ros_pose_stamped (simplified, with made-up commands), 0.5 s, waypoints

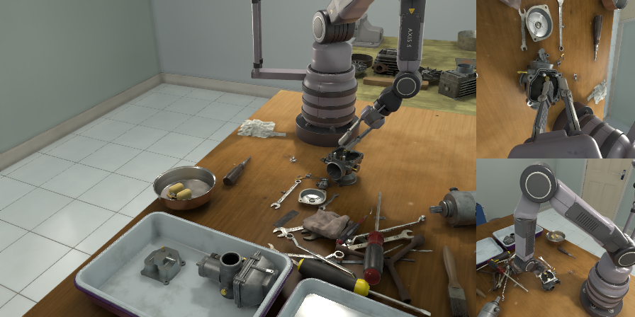R 294 66 125, -2 -59 -81, -4 -81 59, 10. Camera 1263 57 628, -83 -24 -50, -25 97 -5
pose: {position: {x: 0.2940, y: 0.0664, z: 0.1247}, orientation: {x: 0.950, y: -0.024, z: -0.005, w: 0.310}}
gripper: {position: 0.0099}

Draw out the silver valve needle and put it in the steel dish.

pose: {position: {x: 0.2938, y: 0.0648, z: 0.0922}, orientation: {x: 0.951, y: -0.024, z: -0.005, w: 0.309}}
